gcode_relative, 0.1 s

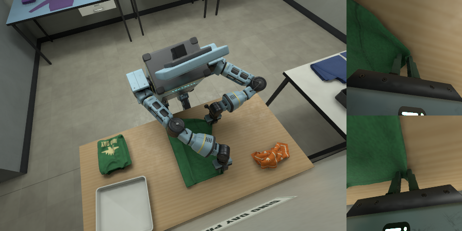R 667 37 16, 30 -6 -95, 8 100 -3, 18. L 336 148 14, 0 -4 -100, 8 100 -4, 16. Base. Camera 755 -258 1131, -47 13 -87, 39 92 -7

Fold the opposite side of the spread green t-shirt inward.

T1 G91 G1 X-0.1 Y-1.6 Z0.1 A-0.3 B-0.1 C0.0 S10.4
T2 G91 G1 X-0.3 Y-1.4 Z0.2 A0.0 B0.0 C0.0 S11.4
